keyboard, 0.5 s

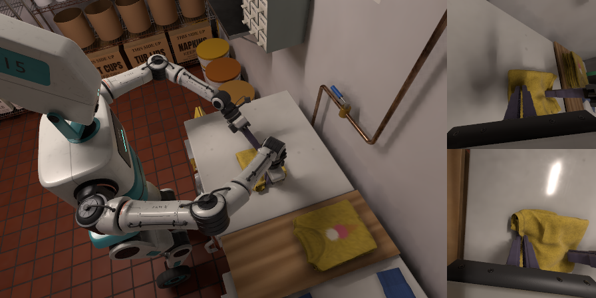R 71 944 498, -3 99 10, -33 -11 94, 7. L 45 931 644, 54 71 -46, 27 -66 -70, 6. Base. Camera 947, -9 82 57, 99 11 0

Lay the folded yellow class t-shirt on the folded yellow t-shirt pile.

R> a1 r1 w5 x5 L> z2
